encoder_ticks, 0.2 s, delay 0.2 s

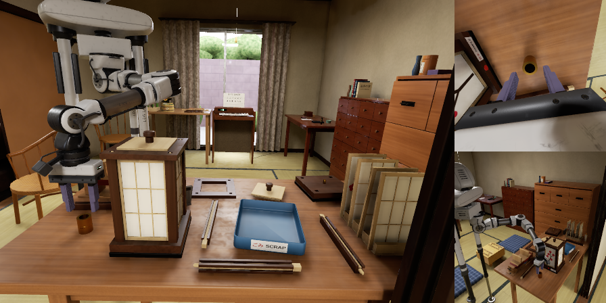R joints -30 90 103 92 90 77 148, 764 -142 72, 0 1 -100, -50 -87 -1, 52. Torso joints 683. Base. Camera 1431 -110 386, -83 49 -27, 51 86 3
1707,3078,3223,3097,3074,2924,3730,52,683,0,0,2048

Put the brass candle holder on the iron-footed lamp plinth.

1709,3069,3232,3095,3083,2916,3728,60,683,0,0,2048
